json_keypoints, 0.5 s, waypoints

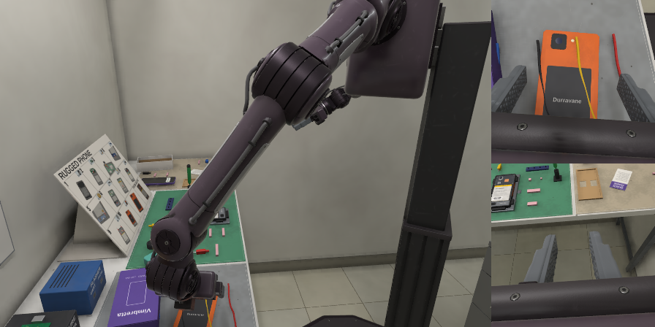R 394 -292 263, 70 48 -53, 57 -82 1, 34. L 319 494 57, 27 -60 -75, -91 -41 1, 97. Base. Camera -52 934 562, 46 -82 -34, -87 -49 0
{"right": {"points": [310.3, -350.1, 326.6, 378.7, -270.2, 262.9, 409.6, -314.5, 263.4]}, "left": {"points": [287.4, 565.7, 147.4, 265.8, 469.5, 57.4, 372.8, 517.5, 56.8]}, "base": [0.0, 0.0, 0.000]}

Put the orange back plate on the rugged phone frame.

{"right": {"points": [312.1, -350.2, 326.2, 380.5, -270.3, 262.5, 411.4, -314.6, 263.0]}, "left": {"points": [288.2, 565.1, 129.1, 266.9, 469.3, 38.5, 373.9, 517.5, 38.4]}, "base": [-0.1, 0.0, 0.000]}
